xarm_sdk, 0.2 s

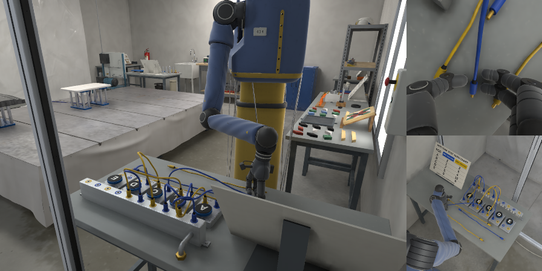R 711 -51 9, 2 -12 -99, -98 -20 0, 25, tips 0 -24 159, 15 23 160, -15 23 160. Base. Camera 1641 -108 605, -93 -15 -34, -16 99 0
arm.set_servo_cartesian([711.1, -51.0, 9.2, 179.8, -6.8, -78.6])
arm.set_gripper_position(137)
arm.move_thumb(0.0, -24.3, 158.7)
arm.move_index(15.2, 22.8, 160.1)
arm.move_middle(-15.2, 22.8, 159.9)
base.move(0.0, 0.0, 0.0)

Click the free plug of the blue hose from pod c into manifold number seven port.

arm.set_servo_cartesian([711.1, -50.8, 9.0, 179.9, -6.8, -78.6])
arm.set_gripper_position(103)
arm.move_thumb(0.0, -19.3, 158.7)
arm.move_index(15.2, 17.8, 160.1)
arm.move_middle(-15.2, 17.8, 159.9)
